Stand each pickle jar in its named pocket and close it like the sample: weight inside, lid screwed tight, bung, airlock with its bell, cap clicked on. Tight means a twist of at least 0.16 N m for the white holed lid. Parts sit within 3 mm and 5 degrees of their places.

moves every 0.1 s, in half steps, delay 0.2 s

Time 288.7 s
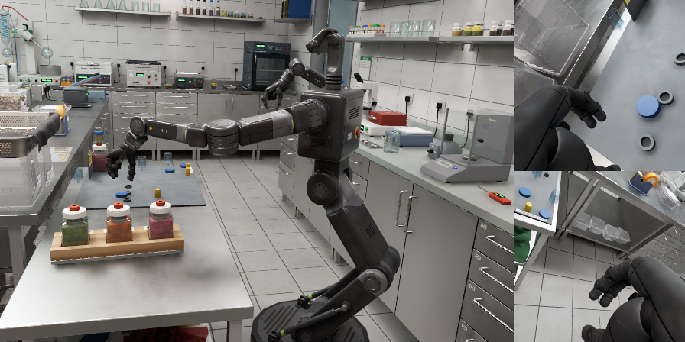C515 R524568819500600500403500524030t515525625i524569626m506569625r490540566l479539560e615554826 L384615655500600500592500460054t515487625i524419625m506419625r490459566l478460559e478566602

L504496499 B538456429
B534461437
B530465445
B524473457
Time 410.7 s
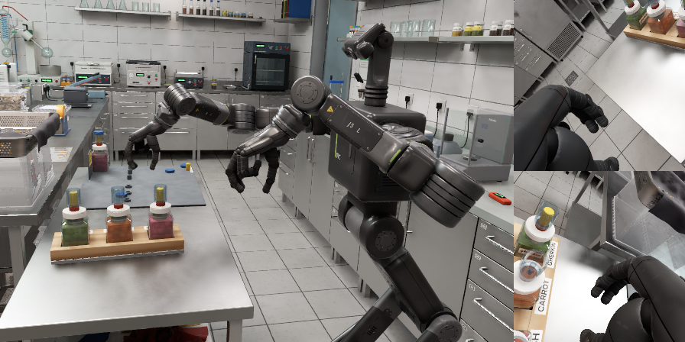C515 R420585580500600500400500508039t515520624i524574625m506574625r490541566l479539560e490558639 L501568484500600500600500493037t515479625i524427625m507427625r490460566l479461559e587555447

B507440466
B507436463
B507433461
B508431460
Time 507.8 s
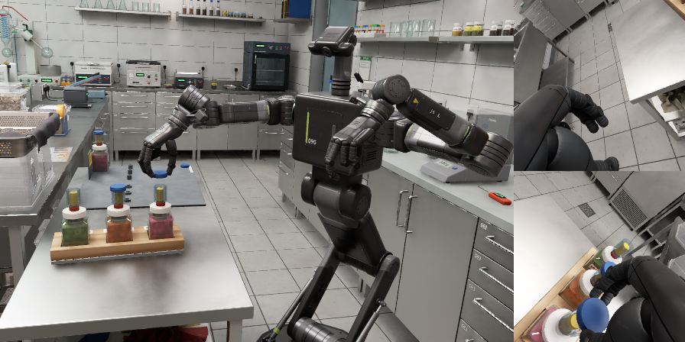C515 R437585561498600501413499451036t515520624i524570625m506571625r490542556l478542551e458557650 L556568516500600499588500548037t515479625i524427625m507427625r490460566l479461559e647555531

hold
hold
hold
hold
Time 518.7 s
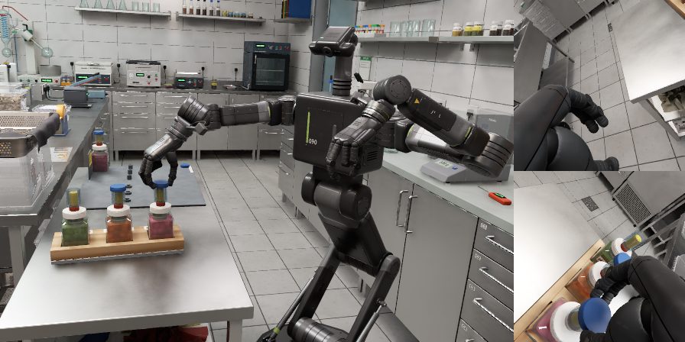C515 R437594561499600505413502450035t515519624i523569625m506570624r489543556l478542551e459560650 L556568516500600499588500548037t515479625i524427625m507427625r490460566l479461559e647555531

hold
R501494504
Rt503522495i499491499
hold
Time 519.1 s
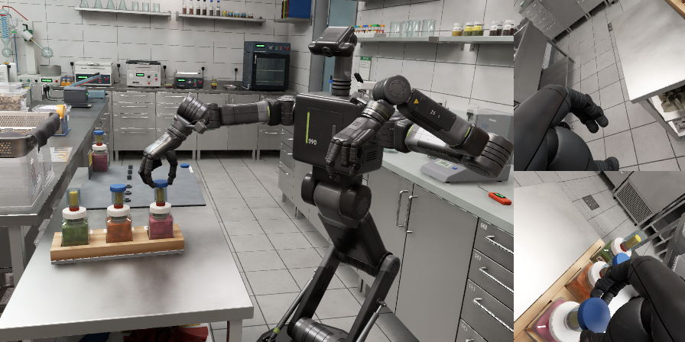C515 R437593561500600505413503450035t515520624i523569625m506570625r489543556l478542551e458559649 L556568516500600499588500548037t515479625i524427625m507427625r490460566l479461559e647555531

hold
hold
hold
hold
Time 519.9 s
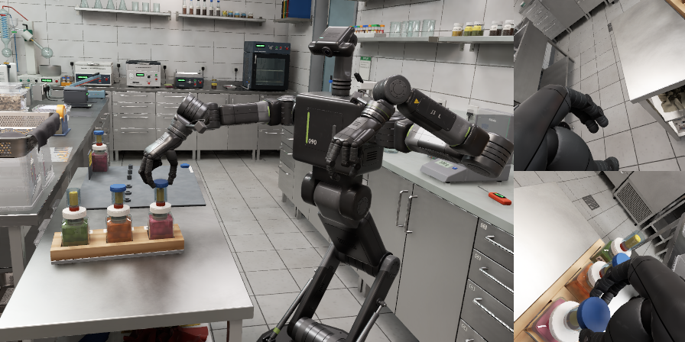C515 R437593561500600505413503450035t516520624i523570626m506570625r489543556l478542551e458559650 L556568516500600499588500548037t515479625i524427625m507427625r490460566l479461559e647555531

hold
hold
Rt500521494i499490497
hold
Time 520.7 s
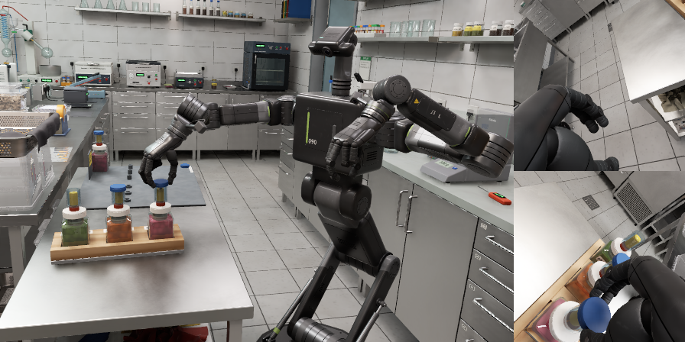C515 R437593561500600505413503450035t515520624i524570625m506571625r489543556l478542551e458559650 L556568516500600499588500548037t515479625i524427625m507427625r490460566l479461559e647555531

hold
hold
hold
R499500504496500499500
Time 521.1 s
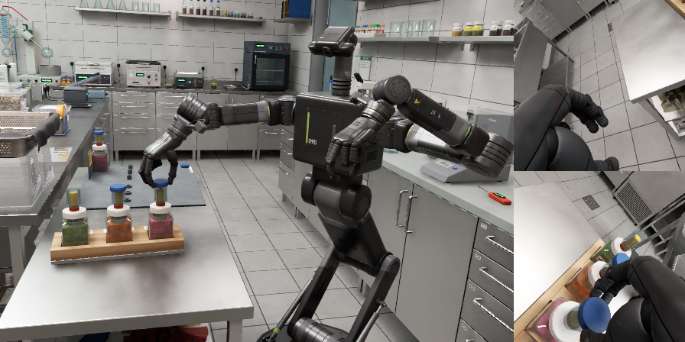C515 R437593561500600505413503450035t515520624i524570625m506571625r489543556l478542551e458559650 L556568516500600499588500548037t515479625i524427625m507427625r490460566l479461559e647555531

R499506504491500497500
R500512506
R499514504e500520506
R501514502
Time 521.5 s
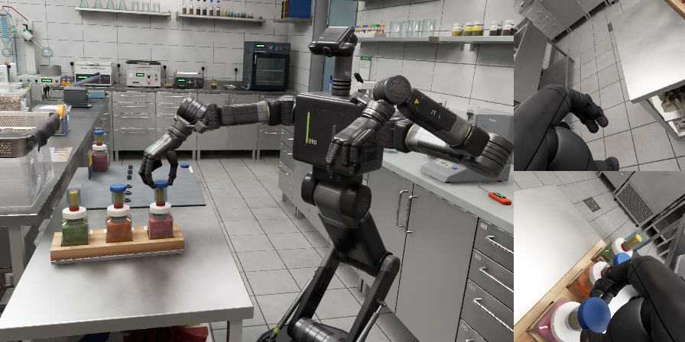C515 R437594561502600502413502450035t515520624i524570625m506571625r489543556l478542551e458560651 L556568516500600499588500548037t515479625i524427625m507427625r490460566l479461559e647555531

R501512502
R501510504
R501508504
R499498504
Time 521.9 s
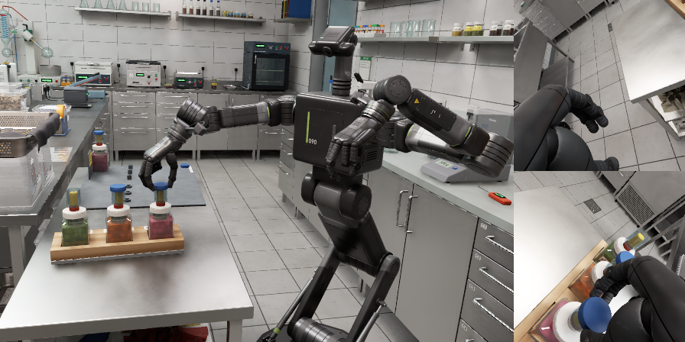C515 R437595561501600501413502450035t515520624i524570625m506570625r489543556l478542551e458562651 L556568516500600499588500548037t515479625i524427625m507427625r490460566l479461559e647555531

R499488504
R501484504
R501480502
hold
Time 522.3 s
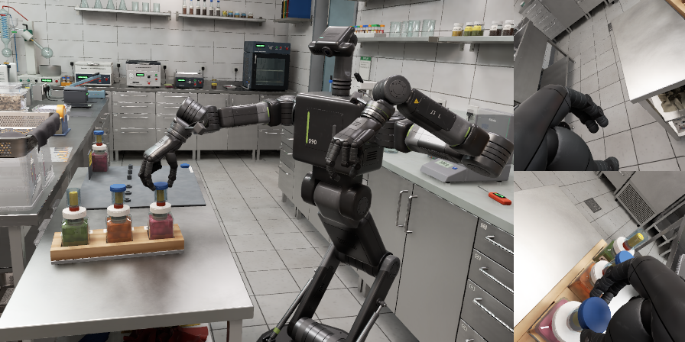C515 R437594561502600501413502450035t515520624i524570625m506571625r489543556l478542551e458562651 L556568516500600499588500548037t515479625i524427625m507427625r490460566l479461559e647555531

R501492504
hold
hold
hold
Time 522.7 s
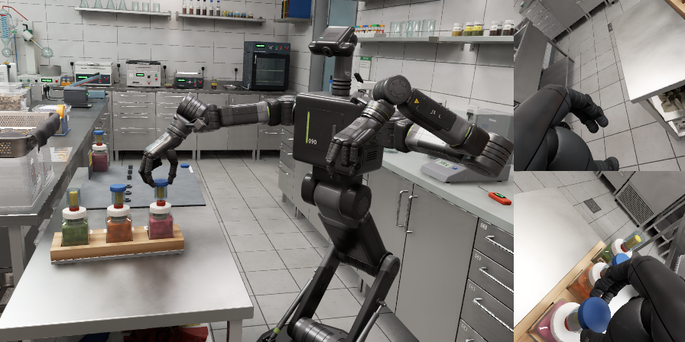C515 R437592561502600501413502450035t515520624i524570625m506571625r489543556l478542551e458561651 L556568516500600499588500548037t515479625i524427625m507427625r490460566l479461559e647555531

hold
hold
hold
hold
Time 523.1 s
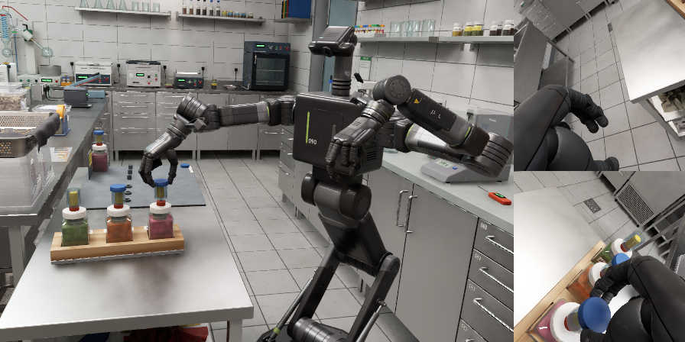C515 R437592561502600501413502450035t515520624i524570625m506571625r489543556l478542551e458561651 L556568516500600499588500548037t515479625i524427625m507427625r490460566l479461559e647555531

hold
hold
hold
hold
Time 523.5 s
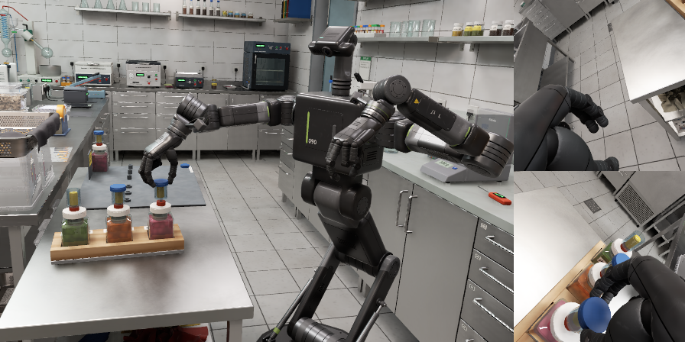C515 R437592561502600501413502450035t515520624i524570625m506571625r489543556l478542551e458561651 L556568516500600499588500548037t515479625i524427625m507427625r490460566l479461559e647555531

hold
hold
hold
hold
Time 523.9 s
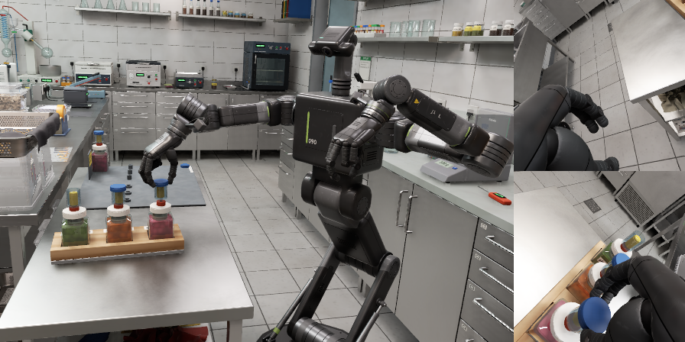C515 R437592561502600501413502450035t515520624i524570625m506571625r489543556l478542551e458561651 L556568516500600499588500548037t515479625i524427625m507427625r490460566l479461559e647555531

hold
hold
hold
hold
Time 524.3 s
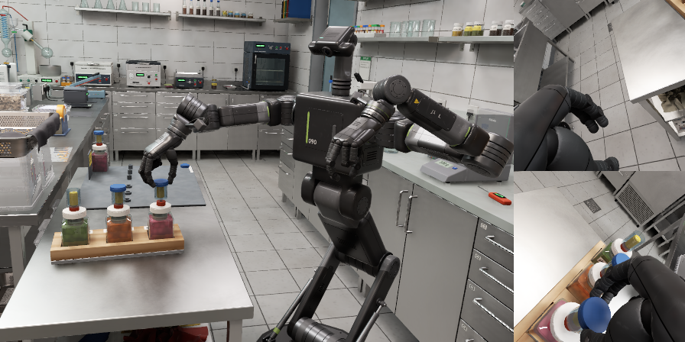C515 R437592561502600501413502450035t515520624i524570625m506571625r489543556l478542551e458561651 L556568516500600499588500548037t515479625i524427625m507427625r490460566l479461559e647555531

hold
hold
R501504502499500502500
R502510501499500504500
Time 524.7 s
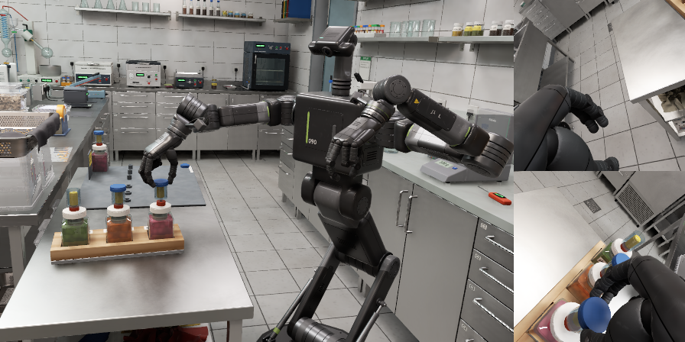C515 R437592561502600501413502450035t515520624i524570625m506571625r489543556l478542551e458561651 L556568516500600499588500548037t515479625i524427625m507427625r490460566l479461559e647555531

hold
hold
hold
hold
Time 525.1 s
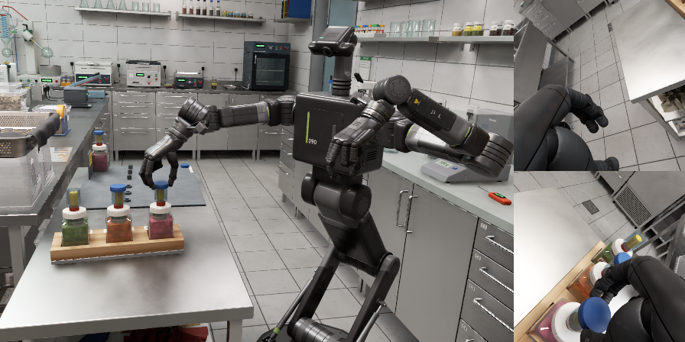C515 R437594561500600501413500450035t515520624i524570625m506571625r489543556l478542551e458562651 L556568516500600499588500548037t515479625i524427625m507427625r490460566l479461559e647555531

hold
Rt502519496i499491498m500491497
Rt501509499i499496499m500496499
Rt500499500i500501500m500501500
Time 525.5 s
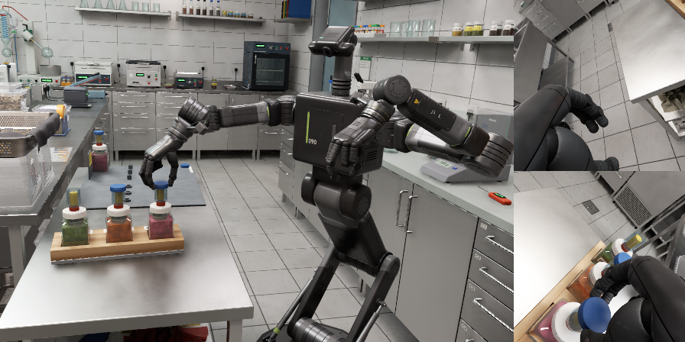C515 R437594561500600501413500450035t515520624i524570625m506571625r489543556l478542551e458562651 L556568516500600499588500548037t515479625i524427625m507427625r490460566l479461559e647555531

hold
Rt500499500i500502500m500502500
Rt500499500i500502500m500502500
Rt500497500i500504500m500504500
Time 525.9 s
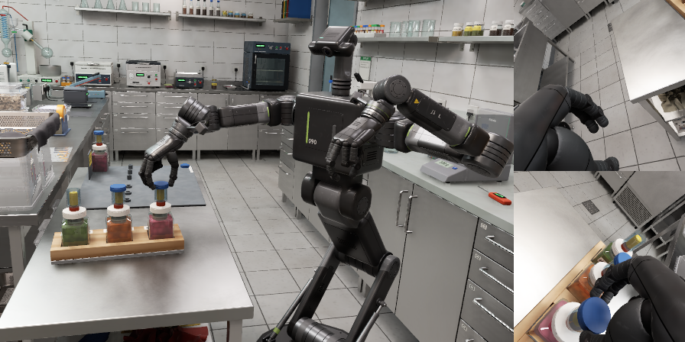C515 R437594561500600501413500450039t515518624i524571625m507572625r489543556l478542551e458562651 L556568516500600499588500548037t515479625i524427625m507427625r490460566l479461559e647555531

Rt500492500i500510500m500509500r500498503l501498503
Ri500510500m500509500r500499503l500499503
Rr500498506l501498505
Rr500500504l500499503
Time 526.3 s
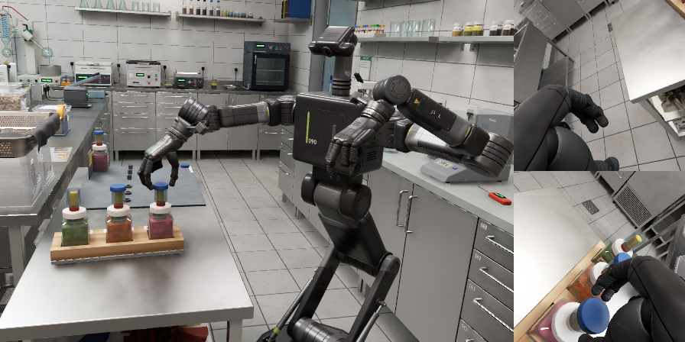C515 R437594561500600501413500450051t515513624i524579625m507579625r490542558l478541553e458562651 L556568516500600499588500548037t515479625i524427625m507427625r490460566l479461559e647555531

Rr500500502l500500503
Rr500500502l500500502
hold
Rr500500502l501500501
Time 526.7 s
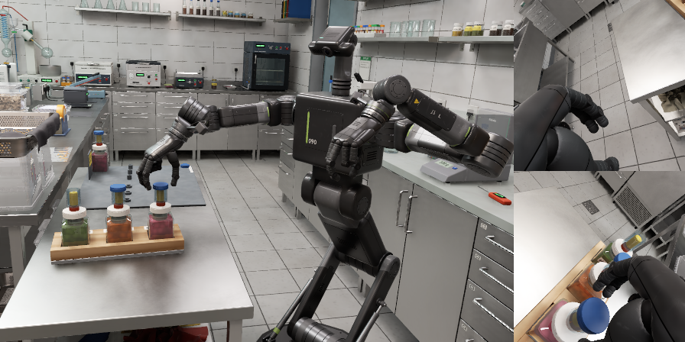C515 R437594561500600501413500450059t515510624i524583625m507583625r490541562l478540557e458562651 L556568516500600499588500548037t515479625i524427625m507427625r490460566l479461559e647555531

R499490504r500500502l501500501
R499480504
R501460502
R501444502r500499501
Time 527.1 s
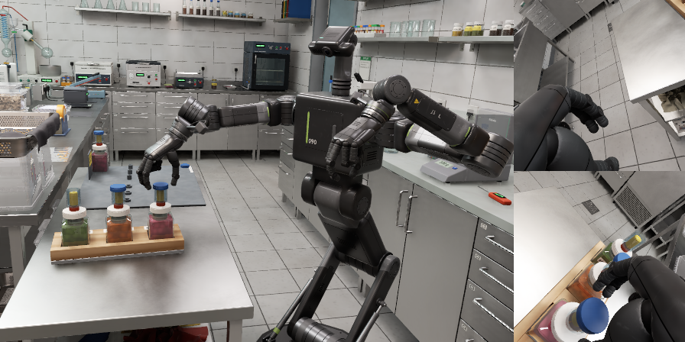C515 R437593561500600501413500450059t515509624i524583625m507583625r490541565l479540559e458561651 L556568516500600499588500548037t515479625i524427625m507427625r490460566l479461559e647555531

R501448502
Rl500500501
hold
hold
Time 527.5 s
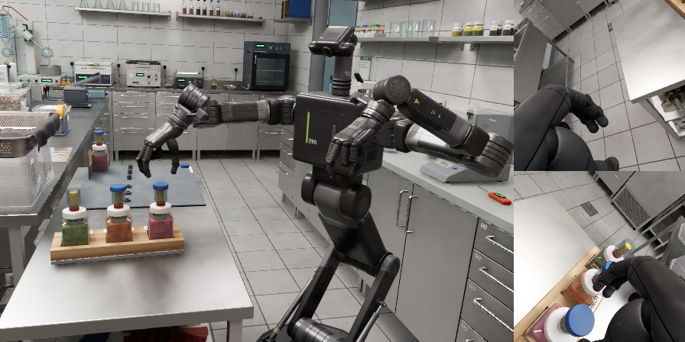C515 R437585561500600501413500450059t515509624i524583625m507583625r490540566l479540559e458557650 L556568516500600499588500548037t515479625i524427625m507427625r490460566l479461559e647555531

R499498504
hold
hold
hold
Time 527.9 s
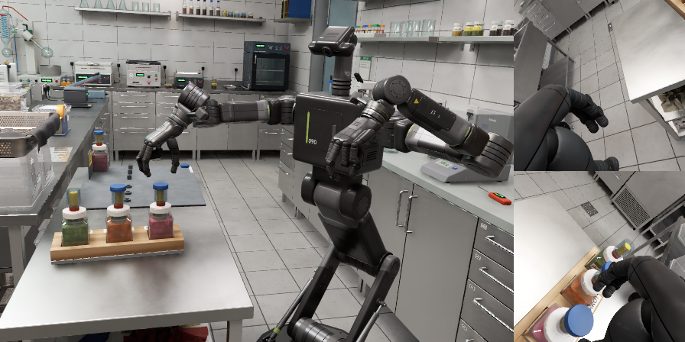C515 R437584561500600501413501450059t515509624i524583625m507583625r490540566l478539560e458556650 L556568516500600499588500548037t515479625i524427625m507427625r490460566l479461559e647555531

hold
hold
hold
hold
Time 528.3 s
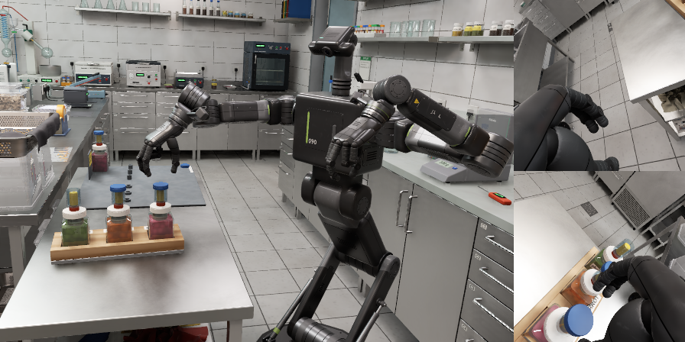C515 R437584561500600501413500450059t515509624i524583625m507583625r490540566l478539560e458556650 L556568516500600499588500548037t515479625i524427625m507427625r490460566l479461559e647555531

hold
hold
hold
hold
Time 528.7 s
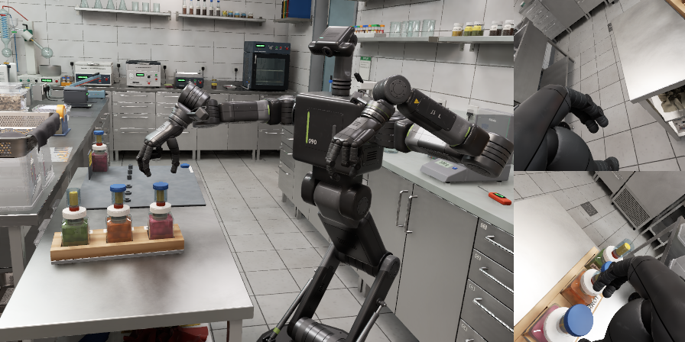C515 R437584561500600501413500450059t515509624i524583625m507583625r490540566l478539560e458556650 L556568516500600499588500548037t515479625i524427625m507427625r490460566l479461559e647555531

hold
hold
hold
hold
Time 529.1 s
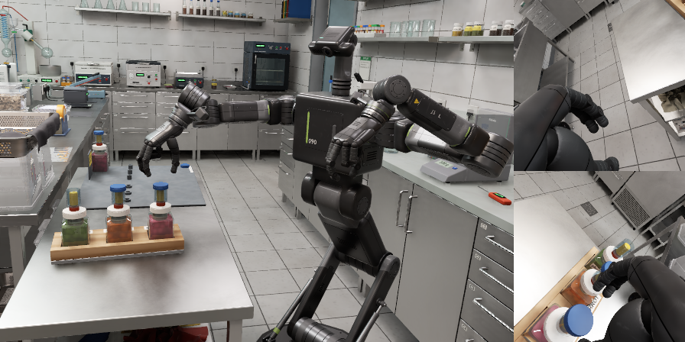C515 R437584561500600501413500450059t515509624i524583625m507583625r490540566l478539560e458556650 L556568516500600499588500548037t515479625i524427625m507427625r490460566l479461559e647555531

hold
hold
hold
hold
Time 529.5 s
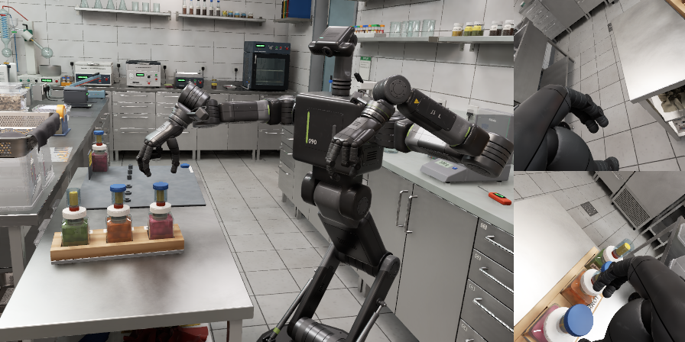C515 R437584561500600501413500450059t515509624i524583625m507583625r490540566l478539560e458556650 L556568516500600499588500548037t515479625i524427625m507427625r490460566l479461559e647555531

hold
hold
hold
hold
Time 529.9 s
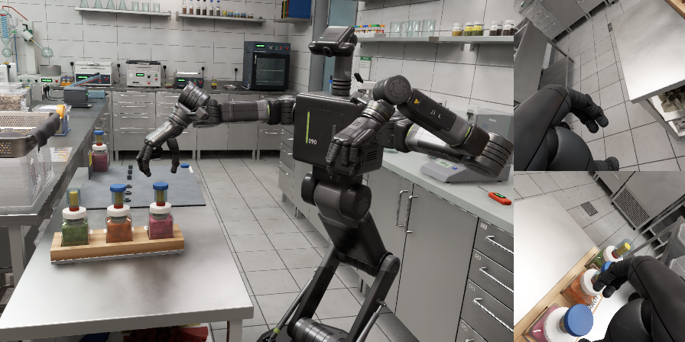C515 R437584561500600501413500450059t515509624i524583625m507583625r490540566l478539560e458556650 L556568516500600499588500548037t515479625i524427625m507427625r490460566l479461559e647555531

hold
hold
hold
hold
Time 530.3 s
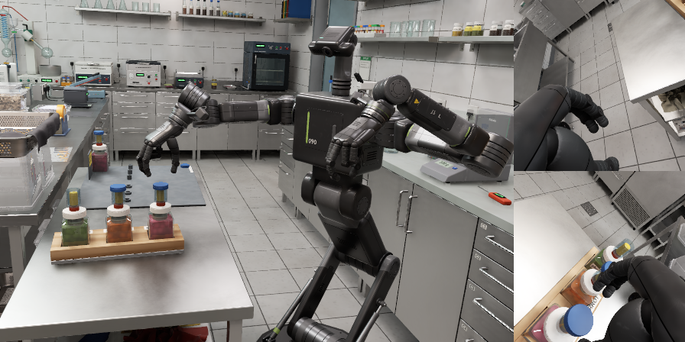C515 R437584561500600501413500450059t515509624i524583625m507583625r490540566l478539560e458556650 L556568516500600499588500548037t515479625i524427625m507427625r490460566l479461559e647555531

hold
hold
hold
hold
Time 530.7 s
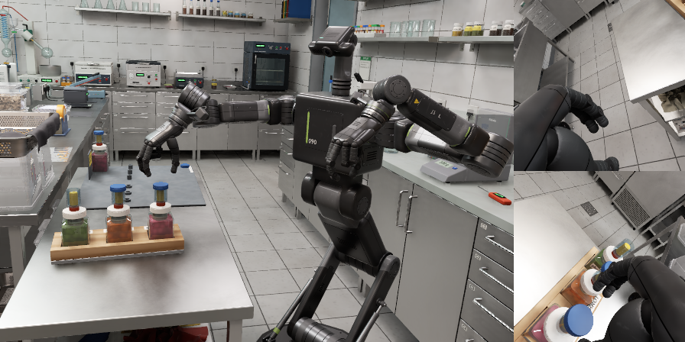C515 R437584561500600501413500450059t515509624i524583625m507583625r490540566l478539560e458556650 L556568516500600499588500548037t515479625i524427625m507427625r490460566l479461559e647555531

hold
hold
hold
hold
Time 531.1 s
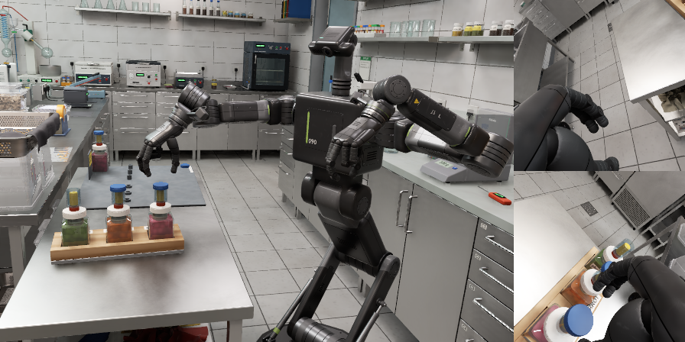C515 R437584561500600501413500450059t515509624i524583625m507583625r490540566l478539560e458556650 L556568516500600499588500548037t515479625i524427625m507427625r490460566l479461559e647555531

hold
hold
hold
hold
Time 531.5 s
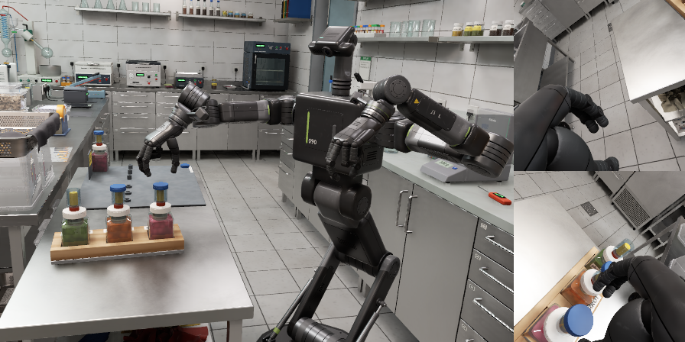C515 R437584561500600501413500450059t515509624i524583625m507583625r490540566l478539560e458556650 L556568516500600499588500548037t515479625i524427625m507427625r490460566l479461559e647555531

hold
hold
hold
hold
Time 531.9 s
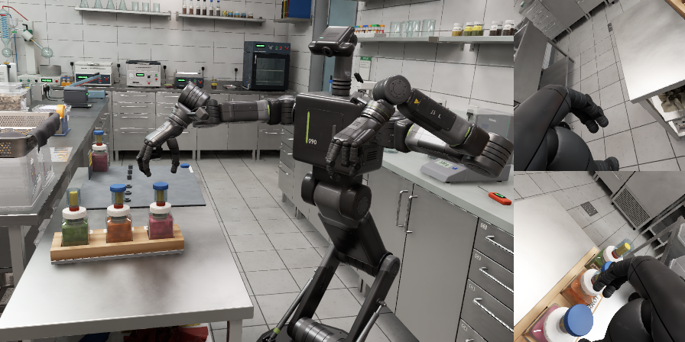C515 R437584561500600501413500450059t515509624i524583625m507583625r490540566l478539560e458556650 L556568516500600499588500548037t515479625i524427625m507427625r490460566l479461559e647555531

hold
hold
hold
hold
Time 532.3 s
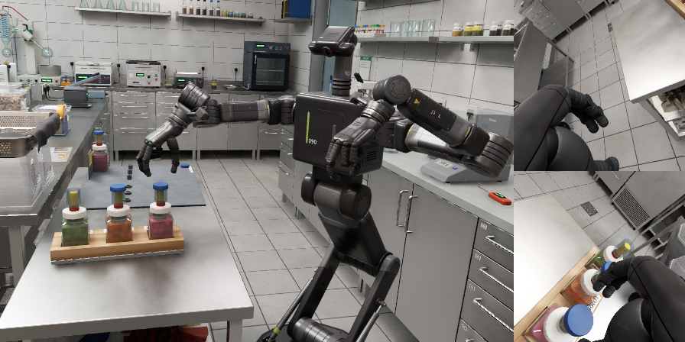C515 R437584561500600501413500450059t515509624i524583625m507583625r490540566l478539560e458556650 L556568516500600499588500548037t515479625i524427625m507427625r490460566l479461559e647555531

hold
hold
hold
hold
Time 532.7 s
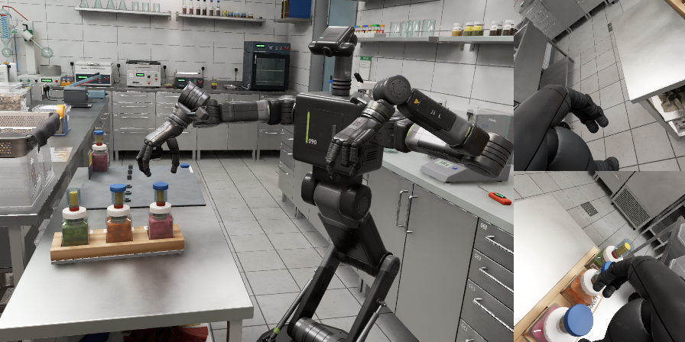C515 R437584561500600501413500450059t515509624i524583625m507583625r490540566l478539560e458556650 L556568516500600499588500548037t515479625i524427625m507427625r490460566l479461559e647555531

hold
hold
hold
hold
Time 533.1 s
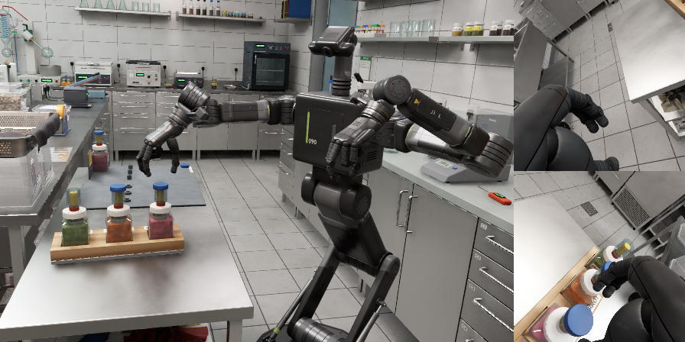C515 R437584561500600501413500450059t515509624i524583625m507583625r490540566l478539560e458556650 L556568516500600499588500548037t515479625i524427625m507427625r490460566l479461559e647555531

hold
hold
hold
hold
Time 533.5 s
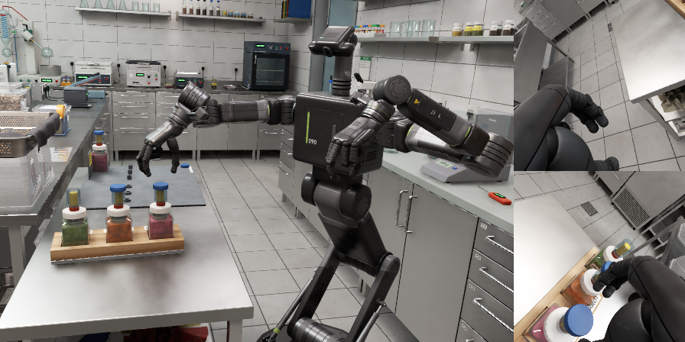C515 R437584561500600501413500450059t515509624i524583625m507583625r490540566l478539560e458556650 L556568516500600499588500548037t515479625i524427625m507427625r490460566l479461559e647555531

hold
hold
hold
hold
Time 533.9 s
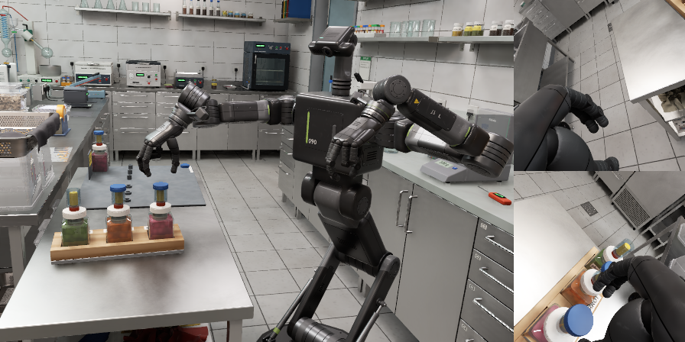C515 R437584561500600501413500450059t515509624i524583625m507583625r490540566l478539560e458556650 L556568516500600499588500548037t515479625i524427625m507427625r490460566l479461559e647555531

hold
hold
hold
R478500517t500499500i500501500m500502500
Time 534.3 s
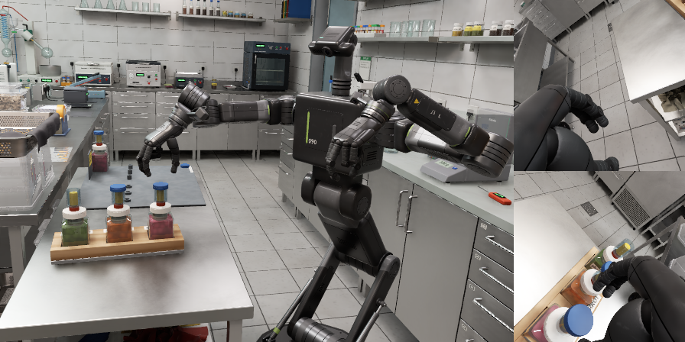C515 R437584561500600501413500450059t515509624i524583625m507583625r490540566l478539560e458556650 L556568516500600499588500548037t515479625i524427625m507427625r490460566l479461559e647555531

R456506532
R435522547i500501500
R430538551498502501500
R432554550
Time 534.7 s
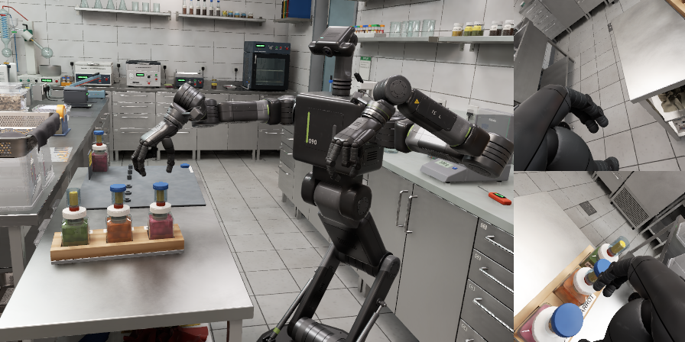C515 R432585565500600501413500450061t515509624i524584625m507585625r490540566l478539560e457557653 L556568516500600499588500548037t515479625i524427625m507427625r490460566l479461559e647555531

R435566547
R438572544
R438572544
R440574543
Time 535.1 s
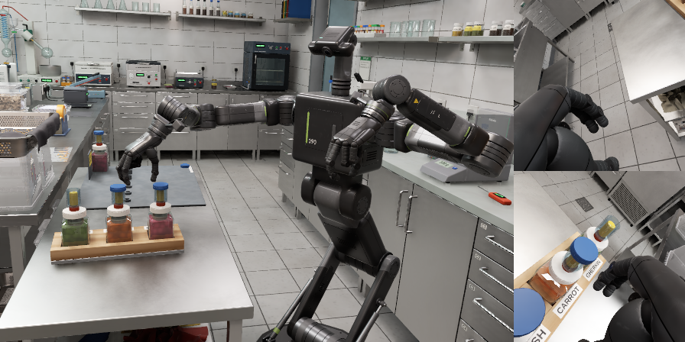C515 R418597574500600501413500451061t515509624i524584625m507585625r490540566l478539560e454562662 L556568516500600499588500548037t515479625i524427625m507427625r490460566l479461559e647555531

R442574543e500540527
R445578540498500501500
R447578539
R454572533
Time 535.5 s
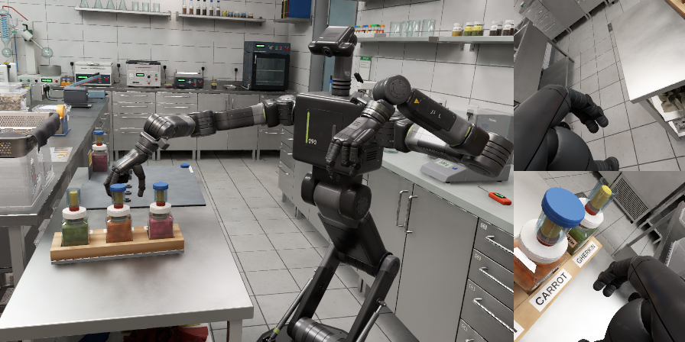C515 R407612582500600501413500451061t515509624i524584625m507585625r490540566l478539560e453568669 L556568516500600499588500548037t515479625i524427625m507427625r490460566l479461559e647555532

R465558528
R480534517
hold
hold
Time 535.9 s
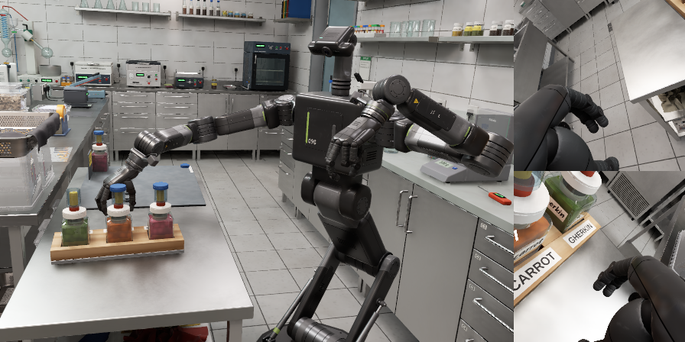C515 R398626588500600500413500451061t515509624i524584625m507585625r490540566l478539560e454575672 L556568516500600499588500548037t515479625i524427625m507427625r490460566l479461559e647555532

hold
hold
hold
hold
